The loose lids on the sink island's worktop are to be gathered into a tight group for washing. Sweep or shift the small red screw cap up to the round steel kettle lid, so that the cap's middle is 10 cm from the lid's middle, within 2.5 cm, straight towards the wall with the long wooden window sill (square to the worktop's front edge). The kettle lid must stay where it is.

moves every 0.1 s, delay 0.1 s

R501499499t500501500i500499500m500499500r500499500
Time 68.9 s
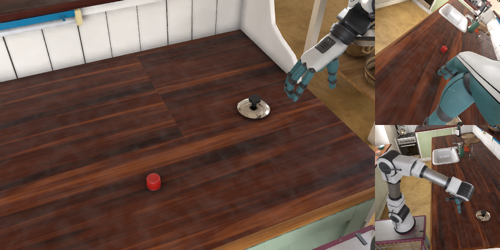C542 R577654452500600500408500461096t515488623i521606624m504606625r487607622e605572376

R496499497t500504501i500498501
R488500494t500509502i500495501m500497500r500497500
R477501491t500501501i500499501
R467502488t500500501i500499500m500497500r500497500
R460502484m500498500
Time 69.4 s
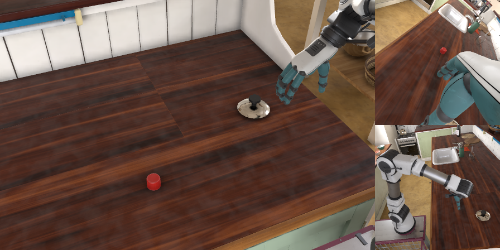C542 R569655449500600500408500461095t515493624i521602625m504603625r488603622e604571375

R454502482t500501500i500498500
R450503480t500503501i500497501r500498500
R449503481500499501500t500508502i500494501m500498500r500497500
R450503481t500502501i500497501m500499500
R451504481t500510502i500493501m500496500r500497500
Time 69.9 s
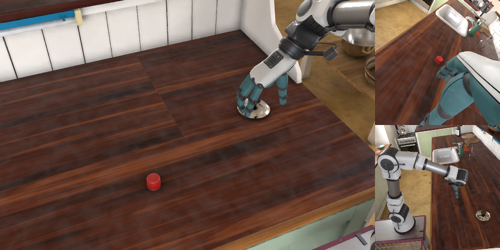C542 R543657440500600500408500460087t515497626i521597626m504601625r488600622e599571372

R450505480t500498499i500501499m500499500
R449506481t500509501i500496500m500496500r500497500
R451508482t500496498i500501499m500496500
R451510481t500497499i500501500m500499500r500497500
R452512481t500503500i500496500m500497500e485506514
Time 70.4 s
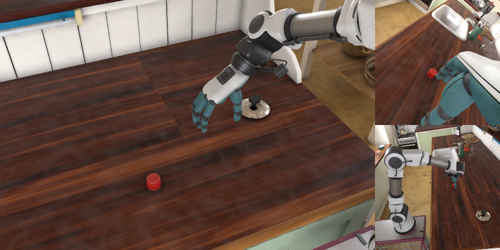C542 R515662429501600500408500460079t515501626i521594626m504596625r488596622e592572374

R452514482t500501499i500498500m500497500r500497500
R455517483m500496500
R455522482t500497499m500499500r500497500
R462522486t500508501i500494500m500496500
R470521489t500501500i500501500m500499500r500497500
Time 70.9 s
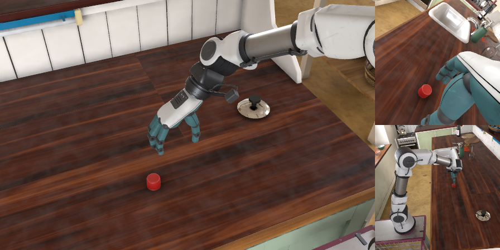C542 R488673419501600500408500460075t515502625i521591626m504593625r488592622e579577383

R480517492t500509500i500497500m500497500
R488511495t500499499i500500499
R494506497t500507500i500494500m500496500
Rt500498500i500501500m500499500
Rt500497500i500501500
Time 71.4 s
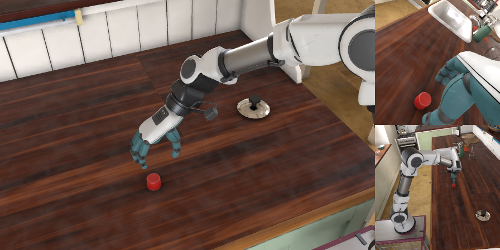C542 R481680417500600500408500460065t515508625i521587626m504589625r488590622e574580387

hold
hold
R502498499500499500500
R501499499r500498500
R497504498t500504500i500497500m500498500
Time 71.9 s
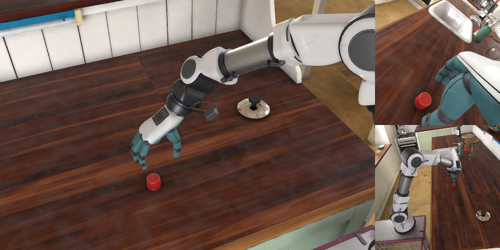C542 R481680417500600500409500459070t515504625i521589625m504589625r488590622e574580387

R493511496i500496500m500497500r500497500
R492517495t500503500i500498500m500498500
R494520495t500508500i500495500m500497500r500496500
R496523497t500501500i500499500m500499500
R498523498t500506500i500496500m500497500r500496500
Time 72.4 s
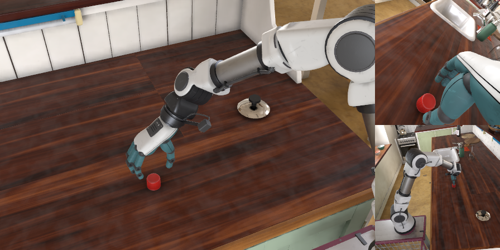C542 R477688415500600500409500459059t515511625i521584625m504586625r488585622e570583390

R500520499t500501500i500499500m500499500r500497500
R501515499t500506500i500496500m500498500r500496500
R501511499501500500500t500499500i500499500
R501507499t500504500i500497500m500498500
Rt499500500m500496500
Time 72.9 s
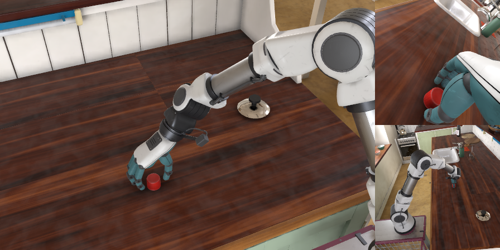C542 R476698415500600500409500459053t515514625i521581625m504584625r488580622e567587395

Rt500505499i500497500m500499500
Rt500499500i500499500r500498500
Rt500504500i500497500m500499500r500495500
Rt500505500i500494500m500494500r500494500
Rt500510500i500489500m500488500r500490500
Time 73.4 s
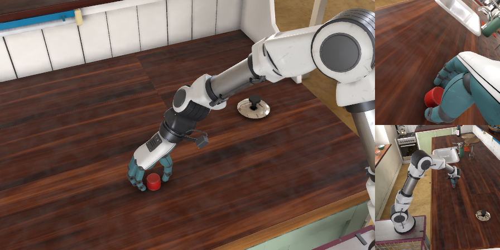C542 R476699415500600500409500459044t515519625i521576625m504580625r488576622e566587395

Rt500504500i500495500m500488500r500495500
Rt500504500i500495500m500495500r500495500
Rt500500499i500499500r500495500
Rt500507498i500496499m500500499
Rt501511498i500494499m500498499
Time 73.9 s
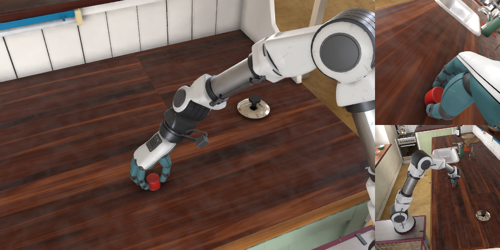C542 R476699415500600500409500459031t515524624i521569625m504571625r488566622e566587395

Rt501512498i500493499m500497499
Ri500492498m500496499r500499500
Rt501512498i500491498m500494499r500498500
Rt501512497
Rt501513497
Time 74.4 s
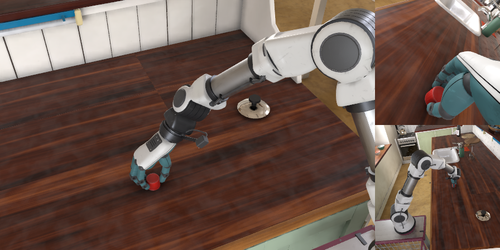C542 R476699415500600500409500459028t515526624i522568625m504570625r488564622e566587395

hold
Rt501511497i499493498
Rt500510498m500496499
R502498500t500509498i499494499
R503497499
hold
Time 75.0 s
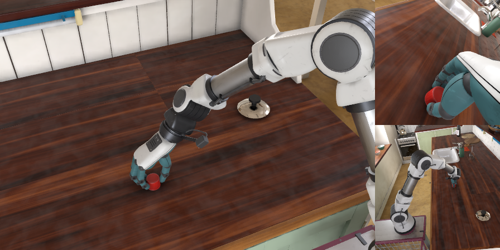C542 R476699415500600500409500459029t515525624i521568626m504570625r488564622e567587395

Rt501509498
R501498500t500508498m500497499
Rt500507498i500495498
R502498500i500495499
R507496503
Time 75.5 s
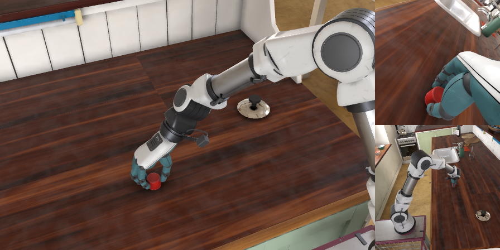C542 R477698415500600500409500459029t515525624i521568625m504570625r488564622e567587395

R512495507t501512498i500493499m501496499
R519495511t501514497i499492498
R525496514r500499500
R532497519t501512498
R536499522t501511498i500493498
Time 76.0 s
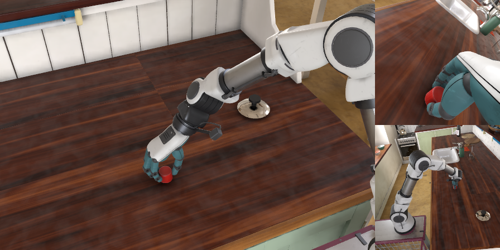C542 R487697422500600501409500459028t515525624i521568626m504570625r488563622e573585396

R541499525t501510498
R543498527t501509498i500494499
R543498527t500508498i500495499m500497499
R543499526t500507498
R544499527
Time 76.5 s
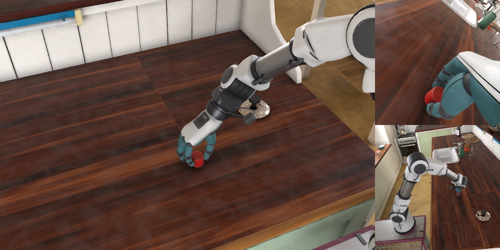C542 R509697436500600500409500459029t515525624i521568626m504570625r488563622e584583399

R544498528
R543498527t501510498i499494498
R544499527t501512498i499493498m500496499
R543499527
R542499526t501513497i500492498
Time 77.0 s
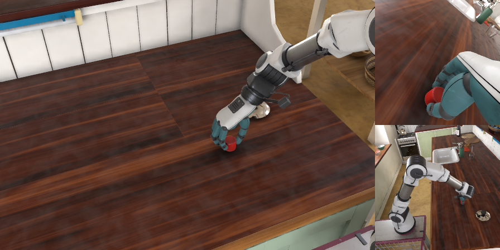C542 R532697451500600500409500459029t515525624i521568625m504570625r488563622e593584403

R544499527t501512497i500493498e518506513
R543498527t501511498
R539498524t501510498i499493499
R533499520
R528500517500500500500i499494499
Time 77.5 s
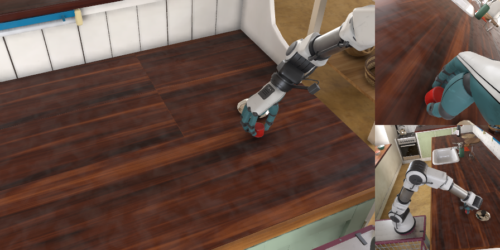C542 R553697465500600500409500459029t515525624i521568626m504570625r488563622e601586408

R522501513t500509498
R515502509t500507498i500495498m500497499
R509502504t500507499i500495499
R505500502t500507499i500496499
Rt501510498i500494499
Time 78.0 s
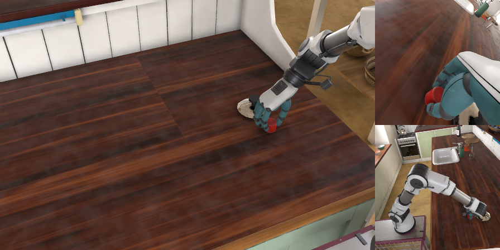C542 R560699469500600500409500459027t515526624i521566625m504570625r488563622e603588411

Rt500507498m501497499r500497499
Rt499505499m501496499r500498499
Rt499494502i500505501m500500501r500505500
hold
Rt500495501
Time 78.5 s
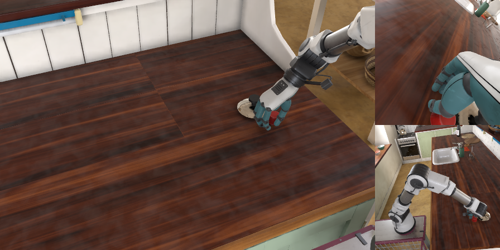C542 R560699469500600500409500459021t515529624i521564625m504567625r488565621e604588411

R501496499t500495500i500505500m500503500r500505500
R502490499
R502484500500497500500t500495500i500505500m500505500r500505500
R502480501500489500500
R502479503500483500500t500495500i500505500m500505500r500505500
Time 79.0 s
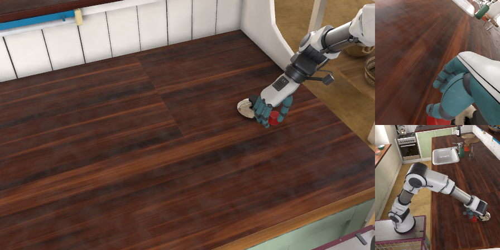C542 R560693469500600501412500453035t515522625i521572625m504572625r488573622e603587410

R504481506499482500500
R505484510499482500500t500494500i500505500m500505500r500505500
R506490514500481500500
R507499515500481500500t500494500i500505500m500505500r500505500
R506508512500482500500r500504500
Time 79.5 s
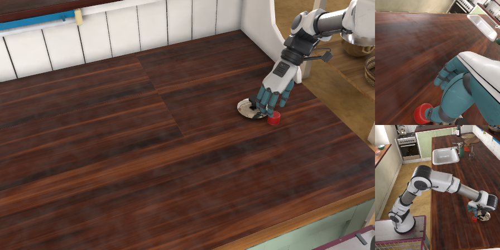C542 R562687474500600500431500428047t515516625i521578625m504578626r488578622e602591415

R504514509500482500500t500498500
R502516504500482500500r500501500
R502516502500485500500
R502514500500492500500
R501511500i500499500m500499500r500499500
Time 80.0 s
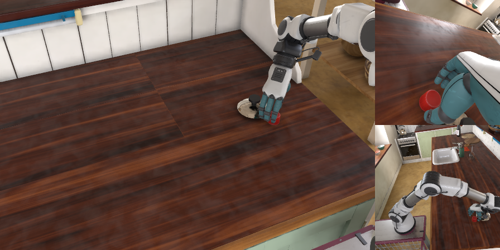C542 R563696478500600500456500410053t515513625i521581625m504581625r488582622e600600425

R501508499
R501505499
hold
hold
Rt500505500i500495500m500495500r500495500
Rt500501500i500498500m500498500r500494500
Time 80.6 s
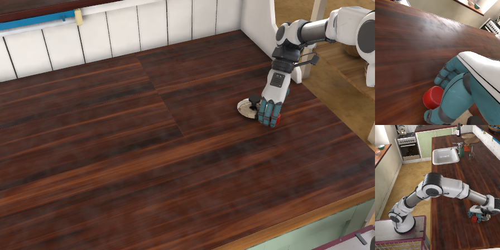C542 R563699478500600500456500410050t515514625i521579625m504579626r488580622e599601426

Rt500506500i500497500m500498500r500494500
Rt500508500i500495500m500495500r500495500
Rt500504500r500495500
Rt500504500i500495500m500495500r500496500
Rt500501500i500498500m500498500r500497500
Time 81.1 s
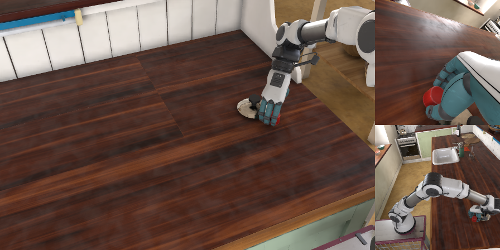C542 R563699478500600500456500410037t515521625i521573625m504573625r488571622e599601426

Rt500505499i500498500
Rt500503500i500497500m500497500
Rt500504500i500498500m500498500
Rt501507499i500496499m500498499r500496500
Rt501511498i500494499m500498499
Rt501508498i500495499
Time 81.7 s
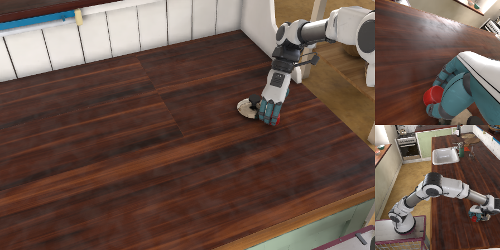C542 R563699478500600500456500410031t515524625i521570625m504570625r488568622e599601426

Ri500494499m500497499r500497500
Rt500506499i500495499m500497500
Ri500494499
Rt500506499m500498500
Rt500504499i500496499
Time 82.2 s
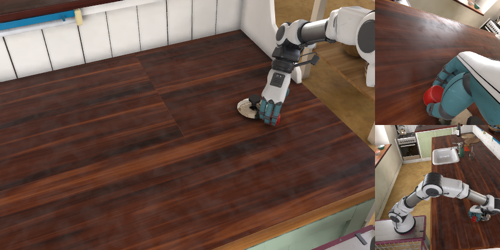C542 R563699478500600500456500410030t515524624i521570625m504569625r488563622e599601426

R500498495t500504499i500497499m500499499
R498498490t500503500i500498500
R496498485
R495498483t501505499i500497500m500499500
R496499485
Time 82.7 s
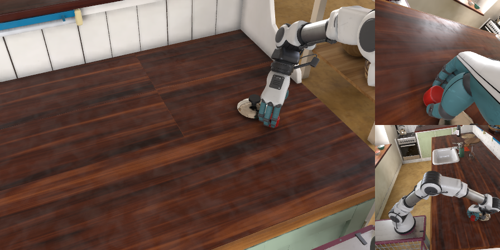C542 R561699473500600500456500410031t515524625i521570626m504569625r488563622e599598423

R497499489t501503499
R499499494i499498499
R500499497t500502500m500499500
Rm500500501
Rt500506499i500497500m500499500
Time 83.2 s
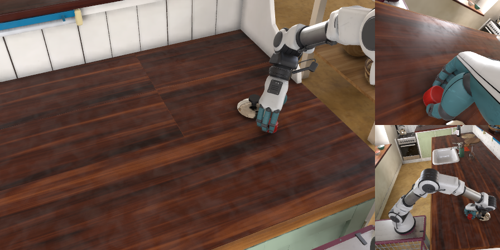C542 R560699469500600500456500410031t515523624i521570625m504569625r488563622e599597421

Rt500506499
Rt500502500i500499500m500500499
Rt500498500i500501500m500501500r500501500
Rt500496500i500503500m500503500r500503500
Rt500494500i500505500m500505500r500506500
Rt500493500i500507500m500507500r500513500
Rt500496500i500504500
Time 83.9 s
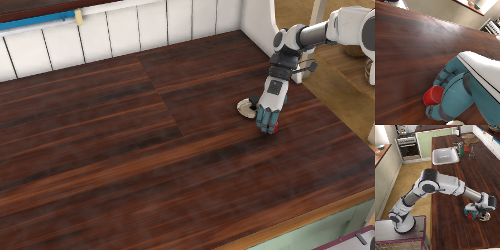C542 R560699469500600500456500410042t515518625i521575626m504574625r488570622e599597421

hold
hold
hold
R501497499t500497500i500503500m500503500r500503500
R501492500
R502485500t500497500i500503500m500504500r500504500
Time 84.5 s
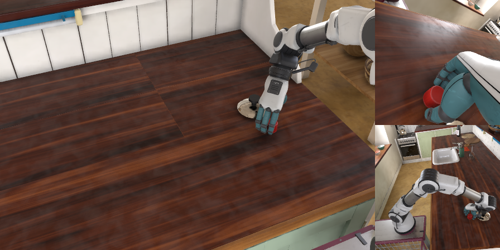C542 R560698469500600500456500410048t515515625i521578626m504578626r488579622e599597421

R503474500t500496500i500504500m500504500r500504500
R504465500t500496500i500504500m500504500r500504500
R508457501t500495500i500505500m500504500r500505500
R512451503t500496500i500504500m500504500r500504500
R516451504t500495500i500505500m500505500r500505500
